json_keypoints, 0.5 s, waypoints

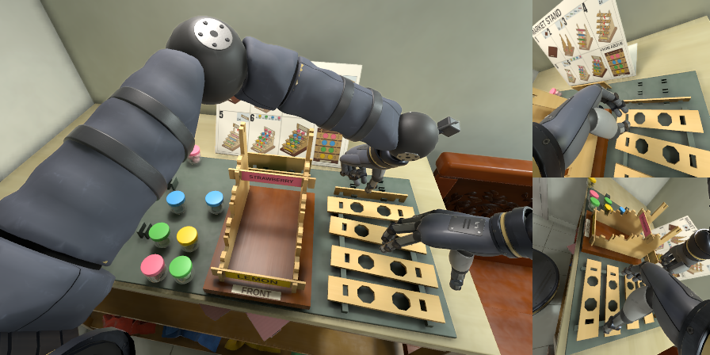R 421 -140 937, 0 0 -100, 26 97 0, 96, tips 15 -12 123, 21 106 124, 4 106 125, -13 107 122, -28 104 102. L 591 -27 928, -1 -16 -99, -75 -65 12, 14, tips 15 -32 124, 24 -61 126, 6 -61 125, -10 -40 66, -22 -40 59. Base. Head 22 46. Camera 125 30 1374, 64 26 -72, 38 -93 0
{"right": {"points": [420.8, -140.5, 1057.2, 406.0, -196.3, 937.1, 436.0, -84.3, 937.3], "thumb": [15.0, -12.1, 123.0], "index": [21.1, 105.9, 123.9], "middle": [3.9, 106.3, 125.3], "ring": [-12.5, 106.7, 121.6], "little": [-28.2, 104.4, 102.2]}, "left": {"points": [592.3, -7.5, 1046.2, 578.0, -38.0, 929.8, 603.3, -15.9, 925.8], "thumb": [15.3, -32.4, 124.3], "index": [23.7, -61.1, 125.5], "middle": [5.9, -61.4, 125.2], "ring": [-9.9, -40.3, 66.2], "little": [-21.7, -39.5, 59.1]}, "base": [0.0, 0.0, 0.000], "head": [0.385, 0.803]}

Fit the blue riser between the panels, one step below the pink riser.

{"right": {"points": [420.9, -140.2, 1057.2, 406.1, -196.1, 937.1, 436.0, -84.0, 937.3], "thumb": [14.9, -12.0, 123.1], "index": [21.0, 106.2, 124.7]}, "left": {"points": [654.9, -23.2, 984.9, 643.2, -40.8, 865.6, 675.7, -33.1, 865.9], "thumb": [15.3, -32.9, 124.7], "middle": [5.9, -61.5, 125.1], "ring": [-9.9, -40.3, 66.4], "little": [-21.3, -39.6, 58.6]}}
